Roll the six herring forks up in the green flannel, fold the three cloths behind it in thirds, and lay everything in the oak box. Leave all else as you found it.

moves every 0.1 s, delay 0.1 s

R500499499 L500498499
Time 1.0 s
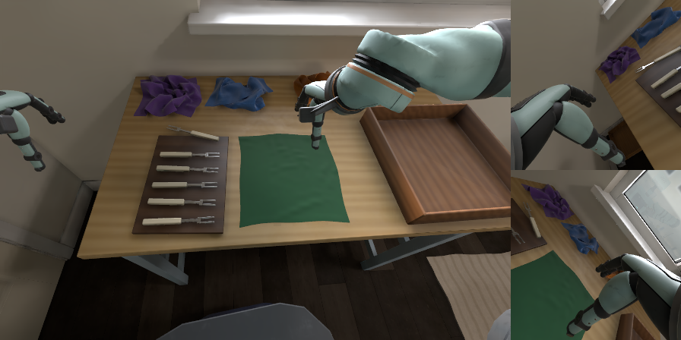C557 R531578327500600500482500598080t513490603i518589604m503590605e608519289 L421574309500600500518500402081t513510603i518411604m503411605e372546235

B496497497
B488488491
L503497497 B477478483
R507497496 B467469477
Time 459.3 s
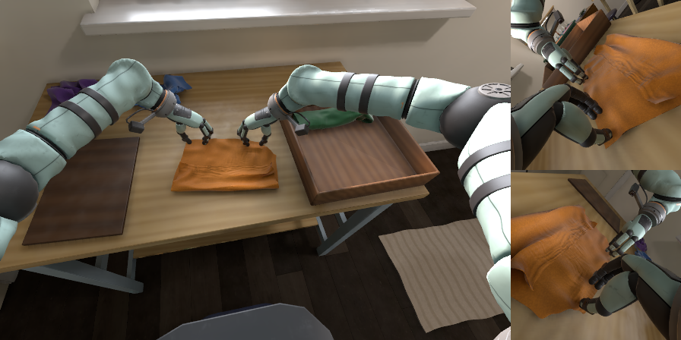C557 R506618349498600500400498503023t513522604i518556605m503559605e584552307 L468618349502600500400502492025t513479604i518442605m503441605e419568281

R497502499t501510497i500495499m500496499 L503502499t501490498i500505499
R497501499 Lt501494499i500504500m500503500
Ri500498500m500498500 L502500498
R498501498t500502500i500498500 L502501498t500497500i500503500m500502500
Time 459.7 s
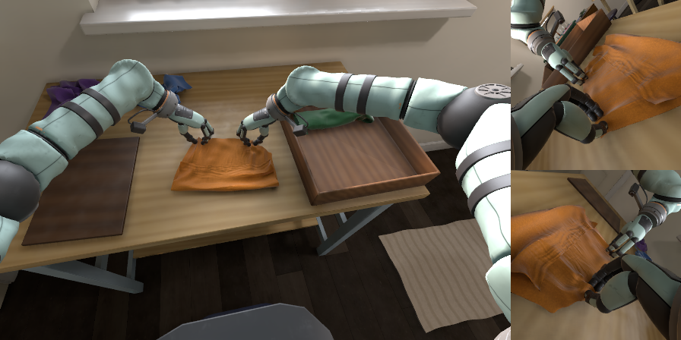C557 R506619348498600500400498503006t514533601i518550603m503554604e584553307 L469619348503600500400503492009t514468602i518448604m503446604e419569281

R497501498m500499500 L502502499t500497499i500503499m500502500
R497501499t500502500i500498500m500499500 L502502499t500497499m500502500
R498502499t500502500m500499501 Lt500497500i500502500m500502501
Rt500502500i500499500m500499501 Lt500498500m500501501
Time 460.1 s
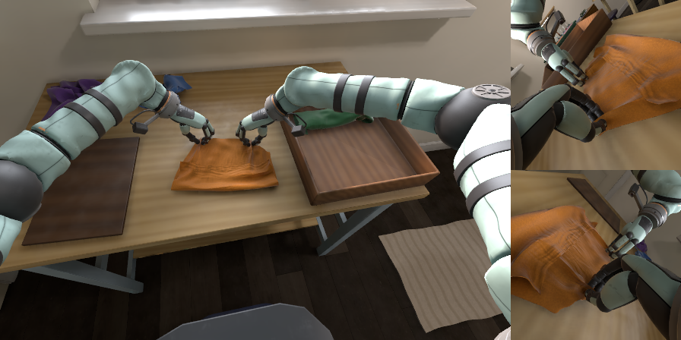C557 R505619349498600500400498503002t514535601i517547603m503552603e583553307 L470619349503600500400503492002t514465601i518452603m503449603e420569282

L500502498
Rt500503500i500498500m500499501 Lt500497499i500502500m500502500
Rm500498500 Li500502500
Rt500504499 L499502499
Ri500497499m500498500
Rt500504499 Lt500496499i500503499
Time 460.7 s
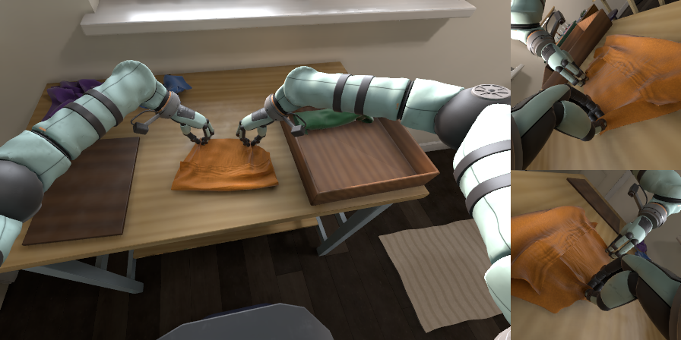C557 R504619349497600500400497503001t514535602i517547604m503550604e583553307 L470619349503600500400503492000t514465602i518453603m503452603e420569282

R500502499 L499501499
R500500499i500496499m500499500 L499500498m500501500
R500498498t500505499 L499498498
R500495498m500498500 L500495498
R499493497 L501492497t500496499
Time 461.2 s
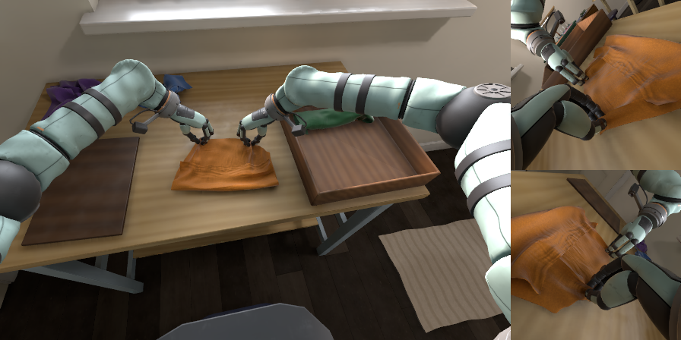C557 R505618348498600500400498503000t513536602i518547604m503548604e583553306 L470619348503600500400503492000t514464602i518453603m503452603e420569281

R499491497t501505498i499495499 L500490496
R500491497i499494498m500498499 L500491497
R500491497t501506498 L500492498i499504499m500501500
R500493498 L500493498
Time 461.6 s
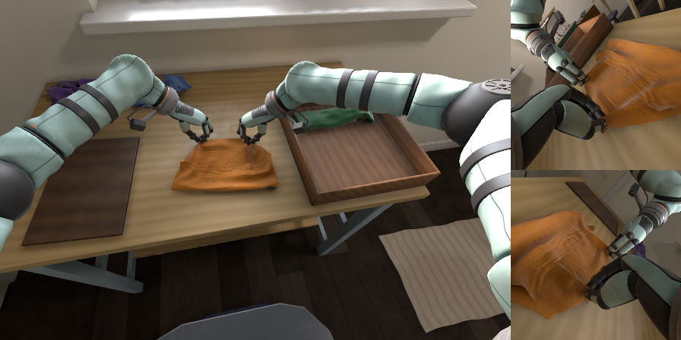C557 R505615347498600500400498503000t513536603i517547604m503547604e584551306 L470615348503600500400503492000t514464602i518452604m503453603e418568281

R500495499m500499500 L500494498
R500496499 L500495498t500495498i500505499
L500497498m500501500
Ri500494498
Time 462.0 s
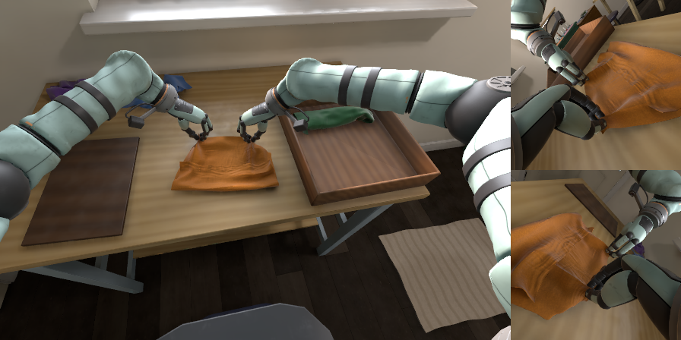C557 R505614347498600500400498503000t513536603i517547604m503547604e585550306 L470614347503600500400503492000t513464602i517453604m503453603e417567281

R500499498
Li500505498
R500498498502500500500 L500497497501500500500m500501500
R500495497503500500500 L500495496503500501500
R500493494505501500500 L499492494505500501500
R501492492507501500500 L499490491507500500500t500494498
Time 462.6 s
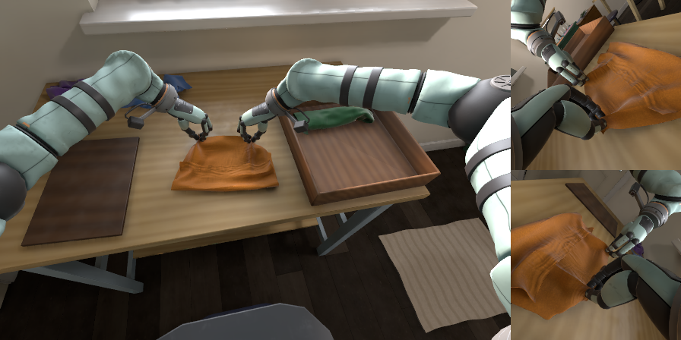C557 R505613347498600502400497503000t513536603i518547605m503547604e586549306 L470613347502600502400502492000t513464602i518453604m503454604e416567280

R501491491508500499500 L499489489508500500500
R501491490508500499500 L500490488508500501500
R501493489508500500500 L500493487508500501500
R501494488509500500500e504486498 L501494486508500500500
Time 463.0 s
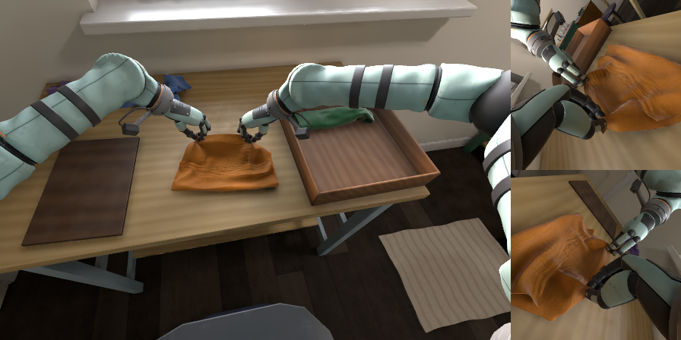C557 R505610344498599513400498503000t513536603i518547605m503547604e590544305 L470609343501599514400502492000t514464602i518453604m503454604e408567276

R500495486509500500500 L501494484509500500500
R500495484509500499500 L501495482509500501500
R501496483508500499500 L501496482508500501500
R501497483508500500500 L501497482508500500500
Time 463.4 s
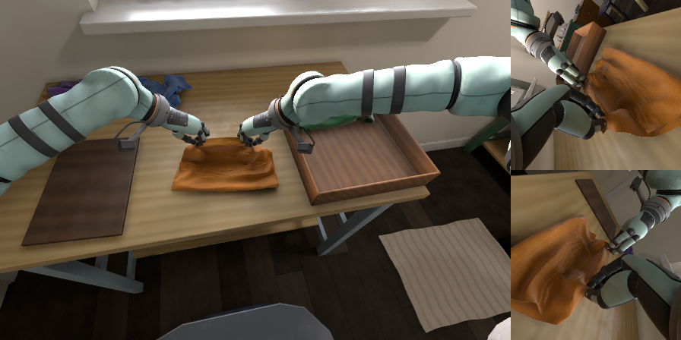C557 R505608339499596527400498503000t513536603i518547605m503547604e592538303 L470607337500596527400502492000t514464602i518453604m503454604e400568270

R501499483509500500500 L501499481509500500500
R501500483509500500500 L501499482509500501500e488503487
R501501483509500500500 L501501482509500501500
R500503483510500499500 L501504482509500500500
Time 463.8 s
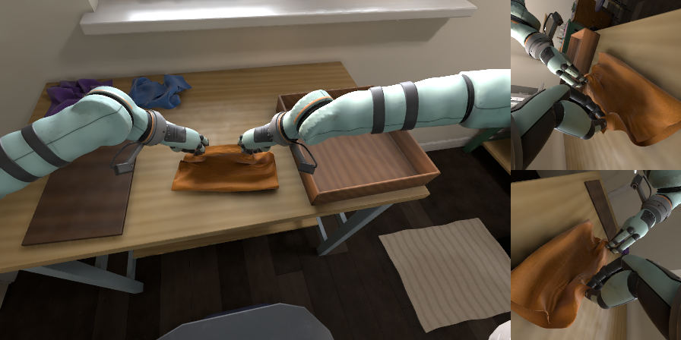C557 R506608332499592539400497503000t513536603i518547605m503547604e596541301 L471606330499592540400502492000t513464602i518453604m503454604e394570264

R500505484509500499500 L501506482508500500500
R500505486508500500500 L501506484508500501500
R501505488507501500500 L501506486507500501500
R501505489505501500500 L501506488505500500500
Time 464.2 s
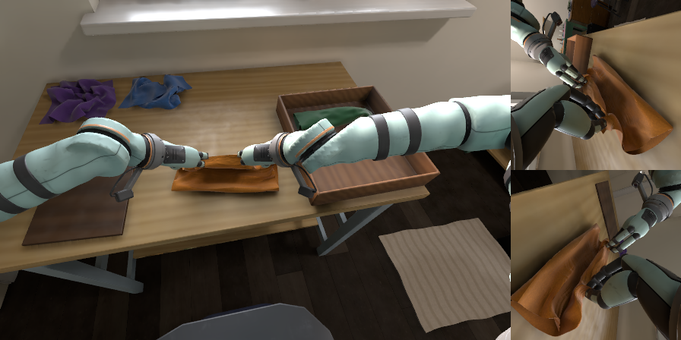C557 R506610326499586551400498503000t513536603i518547605m503547604e599548300 L471609323498585552400502493000t513464602i518453604m503454604e390574258

R500505491504500500500 L501506490503500500500
R500505492503500500500 L501506492503500500500
R500506493503500500500 L501506493
R500506494 L500506493502500500500
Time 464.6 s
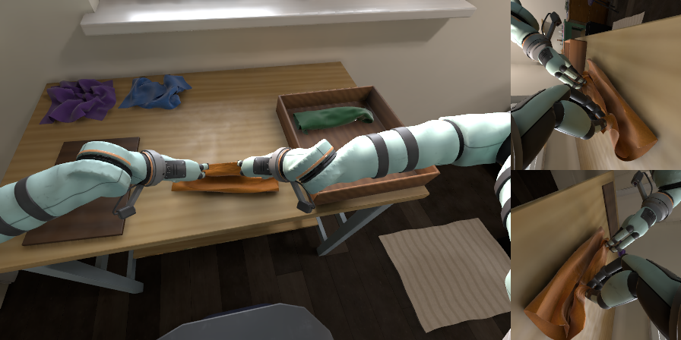C557 R506613323500582557400497503000t513536603i518547605m503547604e600554299 L471612319498582557400503493000t513464602i518453604m503454604e389578253

R501505495501500500500 L500506495
R501503496 L500505497
R500502497
hold
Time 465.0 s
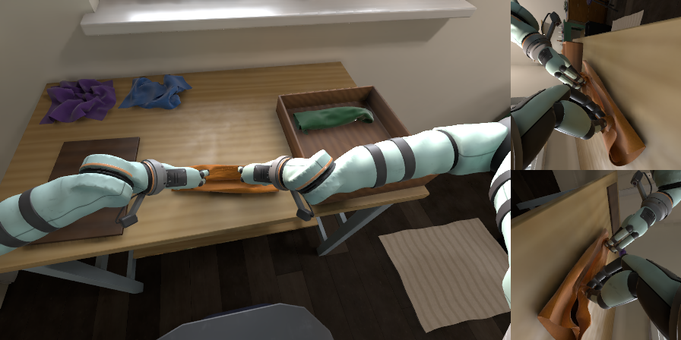C557 R506615321500581559400497503000t513536603i518547605m503547604e600557298 L471615318498581559400503493000t513464602i518453604m503454604e389581251

L501499499
hold
hold
hold
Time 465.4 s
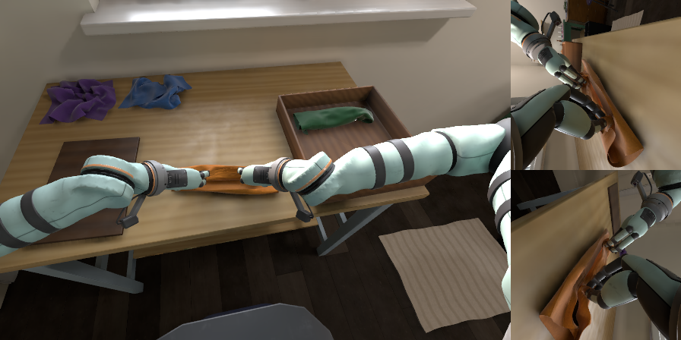C557 R506616321500581558400497503000t513536603i518547605m503547604e600558298 L471616318498581559400503493000t513464602i518453604m503454604e389581251

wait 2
Rt501505498 L499498499t500496499
Rt500501500i500498499m500501500 L499498498t500501501i500502500m500499501
R501498499t500493501i500503500m500504501 Lt499507502i500497501m500495501
R502498498t500493502i500502501m500503501 L499499498i500498501m500497501
Rt500489502i500507501m500506501 L499498498t500510502i500493501m500494501
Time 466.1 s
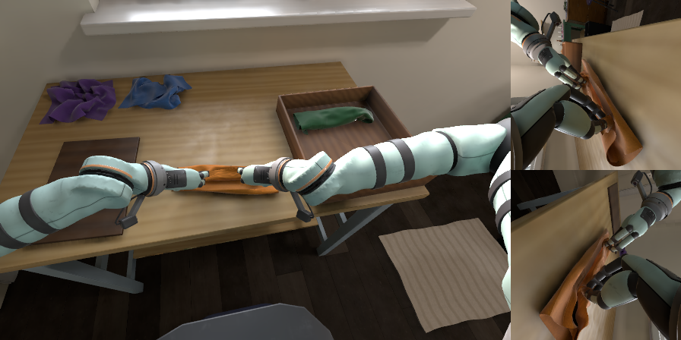C557 R507615321500581559400497503002t513533603i518548604m503549604e600558298 L471615317498581559400503493003t513467604i518452605m503452605e389581251

R502499498t500495501i500503501m500502501 L499498497t500505500i500497500m500498500
R502498498t500494500i500506500m500505500 L499498497t500506500i500495500m500495500
R502498498t500499500i500501500m500501500 L498498497t500502500i500499500m500499500
R502498497t500495500i500505500m500505500 L498498497t500505500i500495500m500495500
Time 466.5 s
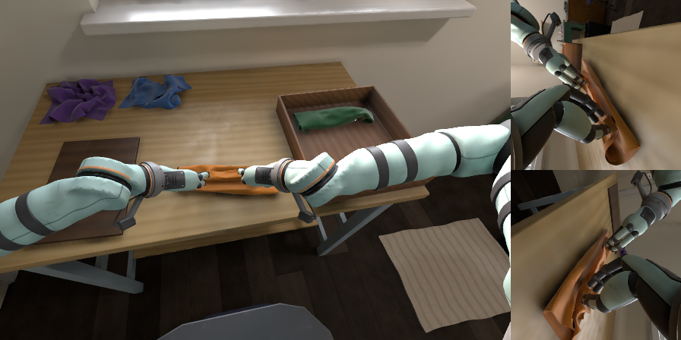C557 R507615320500581558400497503015t513526604i518553605m503553605e601557298 L470615317498581559400503493015t513474604i518447605m503447605e388581250

R503498496t500499500i500501500m500501500 L498498496t500501500i500498500m500498500
R504498496t500495500i500505500m500505500 L497498495t500505500i500495500m500494500
R505498495t500499500i500501500m500501500 L497498494t500501500i500499500m500498500
R505497494t500495500i500505500m500505500 L497497493t500505500i500496500m500495500
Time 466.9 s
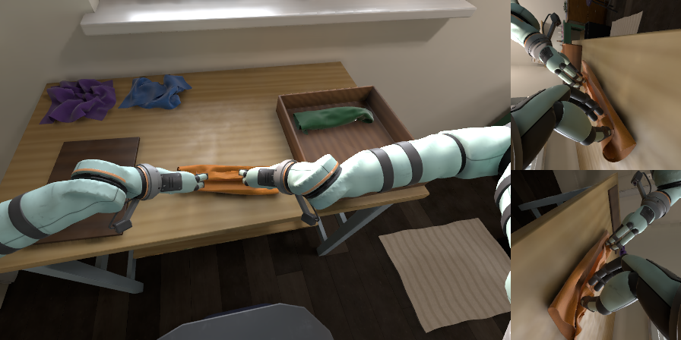C557 R509615319500581559400497503021t513522605i518557605m503557605e602557297 L469615315498581559400503493022t513478604i518443605m503443605e387580249

R505497493i500503500 L497497493m500497500
R505496493 L497496493
R505495494499500500500 L497495492499500500500
R504492493495500500500 L497492492495500500500
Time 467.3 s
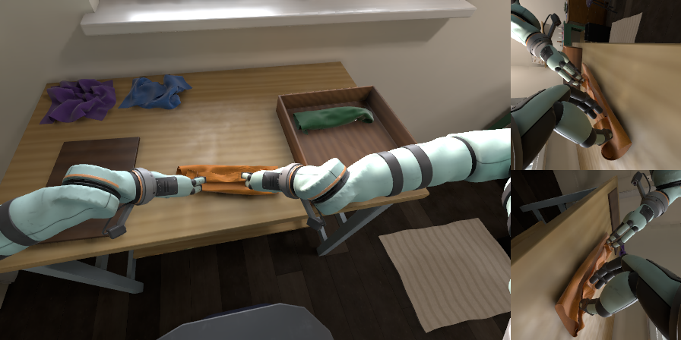C557 R511614316500581558400497503029t513519605i518560605m503560605e604557296 L468614312498581558400503493029t512481604i518440605m503439605e385579247

R504489493492500500500 L497490492491500500500
R505489495490500500500 L497489494490500500500
R504490497490500500500e502478501 L497489497491500499500
R503490499491501501500e500480501 L497490498492498499500
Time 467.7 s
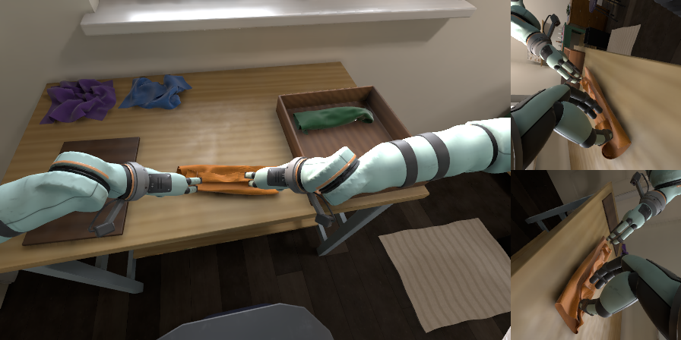C557 R513611314500588548400498504029t513518605i518560605m503561605e606551295 L466611309498588548400502492029t512482604i518440605m503439605e383573248

R503490500492503501500 L496490499492496499500
R503491500492506500500 L497490500492494499500
R503491500493508500500 L498491500492491499500
R503491500493509501500 L497492499493489499500
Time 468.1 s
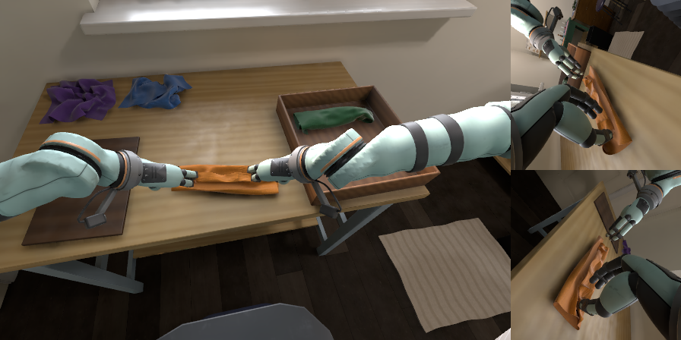C557 R514607314502593537401498510029t513518605i518560605m503561605e606543295 L465607309497593537401503484029t512482604i518440605m503439605e382568251

R502491499493511502500 L497492500493487498500
R502492500493513502500 L497492500493485498500
R502492500494514501500 L497492500494484498500
R502493500495512501500 L498493500495485498500
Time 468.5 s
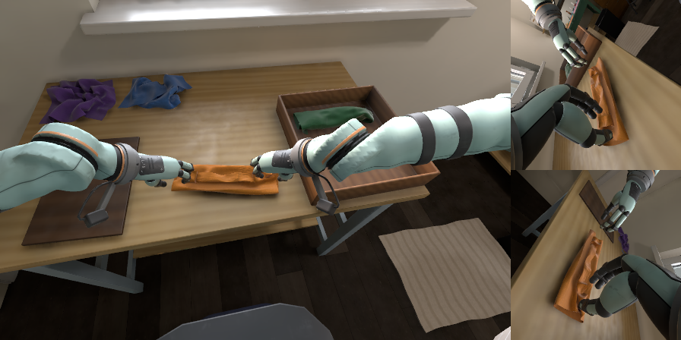C557 R515604314505597526404497528029t513518605i518560605m503561605e607541295 L463604309493597525407502464029t512482604i518440605m503439605e382565252

R501495499496510502500 L499494500497488498500
R501497499498507501500 L500496500498492499500
R501498499
R500498499500500500500
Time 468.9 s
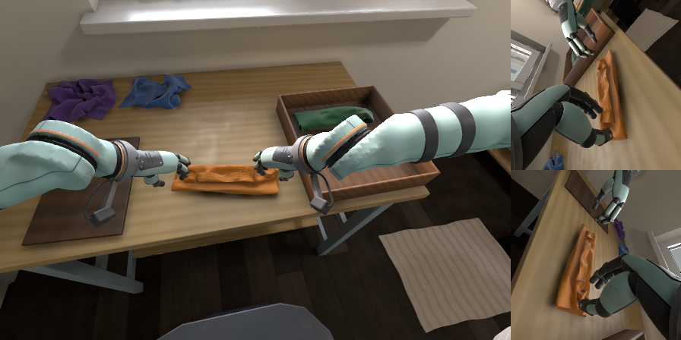C557 R516603314506598520409497541029t513518605i518560605m503561605e606540295 L463603309491598519414502449029t512482604i518440605m503439605e382564253

hold
hold
R499499501499502500500t500499500i500501500m500501500 L500499500500499499500t500501500i500498500m500499500
R499499502498504501500t500499500i501500500m500499500 L501499502499497499500i500499500m501500500
R497498505497507502500t500497500i500503500m500503500 L502498506497494498500t500503500i500497500m500497500
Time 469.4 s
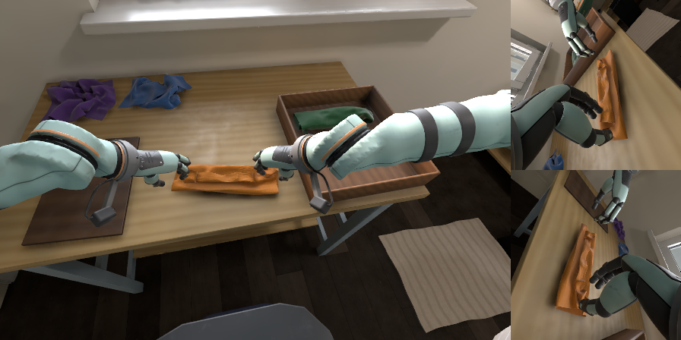C557 R516603314506598519409498542029t513518604i518560605m503561605e606540295 L463603309492598519414503449030t512482604i518440605m503439605e382564253

R496498507496510503500t500499500i500501500m501500500 L503498508495491497500t500501500i499500500m500499500
R495499508495512503500t500496500i500504500m500505500 L503499509495490496500t500504500i500496500m500496500
R495500508495512503500t500499500i500501500m500501500 L503499510496489496500t500501500i500499500m500499500
R495499509495512503500t500495500i500505500m500505500 L503499510496489496500t500505500i500495500m500495500
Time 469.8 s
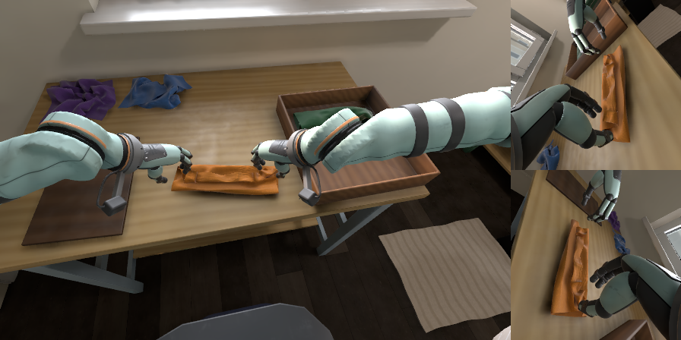C557 R514603317505599512416498554033t512516604i518562605m504562605e604541297 L464603313494599512421503439034t512484604i518438605m503437605e385565256

R495499508496512504500t500499500i500501500m500501500 L504499509496489496500t500501500i500499500m500499500
R494499508496512504500t500494500i500505500m500505500 L504499509496489496500t500506500i500495500m500495500
R495499508496512504500t501500500i500501500m500501500 L505499509497490496500t501500500i500499500m500499500
R495500508497512504500t500495500i500505500m500505500 L504500510497489496500t501506500i500495500m500495500
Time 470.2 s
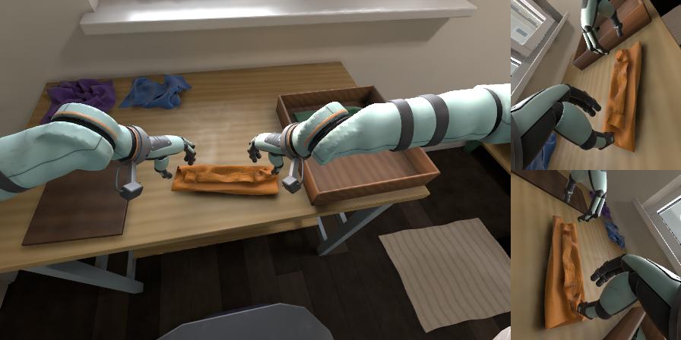C557 R512603321501600504427498569040t512513605i518566605m504566605e601543299 L465603317499600504433503426040t512487604i518434605m503434605e387566259

R495500508497513504500t500499500i500501500m500501500 L505500509497489496500t501500500i500499500m500499500
R494500507497513505500t500494500i500505500m500505500 L505500509497489496500t500506500i500495500m500495500
R494500507497512505500t500498500i500501500m500501500 L505500510497489495500t500501500i500499500m500499500
R493500508497513504500t500494500i500505500m500505500 L506500511498488495500t500506500i500495500m500495500
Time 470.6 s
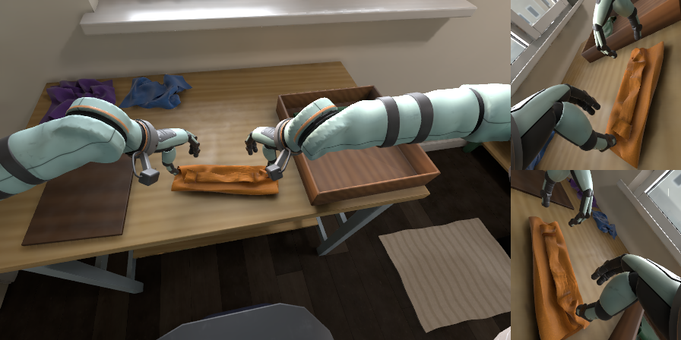C557 R509604324495600499442498582046t512510605i518569606m503569605e598545301 L468604321505600500446502416047t513490604i518431605m503430605e391567262

R492501509497515505500t500497500i500501500m500502500 L507501511498487495500t500503500i500499500m500498500
R492502510498516505500t500494500i500506500m500506500 L508502512497486495500t500506500i500495500m500495500
R492503510498516505500i500504500m500503500e487506506 L510502513497485494500m500497500
R491503510498515506500t500495500i500506500m500506500 L510503512498485494500t500505500i500494500m500495500
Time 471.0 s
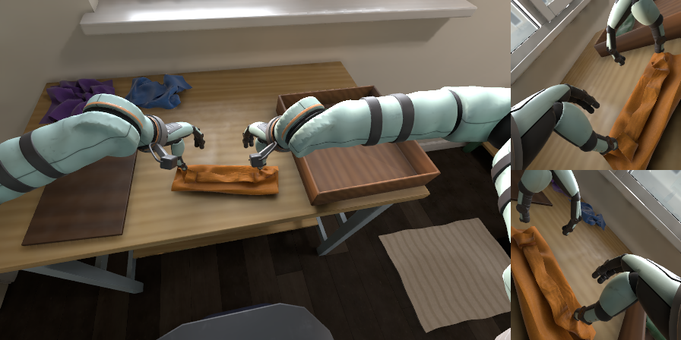C557 R505605329487599496462498592055t512505605i518573606m503573605e594548303 L471605327513599497464502407055t513495604i518427606m503426605e395569266

R492503509498515505500t500495500i500504500m500502500 L509504511499486495500t500505500i500495500m500497500
R493504507498513504500t500494500i500506500m500506500 L507505510499488496500t500505500i500495500m500495500
R494505505499510504500t500494500i500505500m500506500 L506504507499491497500t500506500i500494500m500494500
R496506503500506503500 L505505504499494498500i500496500
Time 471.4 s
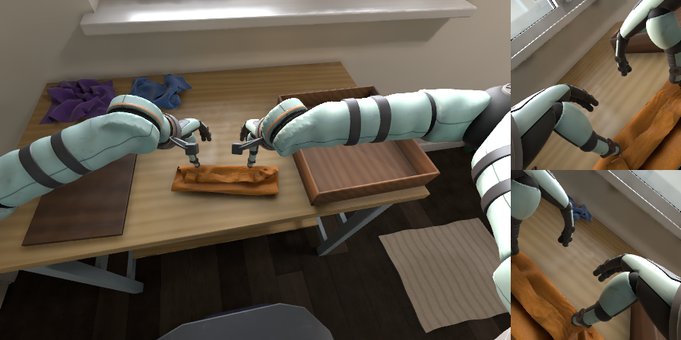C557 R501607333479598496483500599067t512499605i518580606m503578605e589551305 L475607333522598497484501401067t513501605i518421606m503422605e400573269

R498506500500503501500 L502505501500497499500
R500506499 L500506500
R500507499 L500508499
R500507499 L501507499
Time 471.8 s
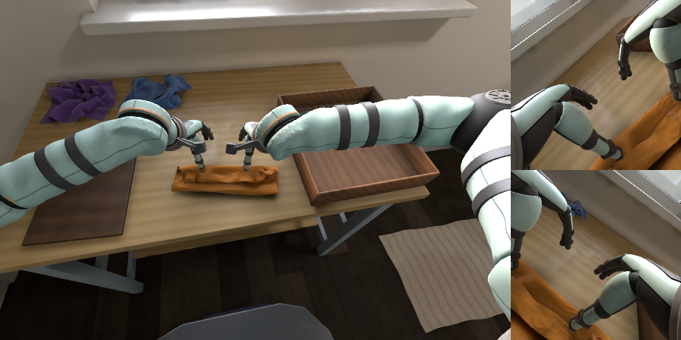C557 R500610334476597497489500599076t512495605i518583606m503584605e587554305 L476610334524597498490500400076t513505604i518417606m503417605e402575269

R500506499 L500505499
L500502499
L500500499
hold
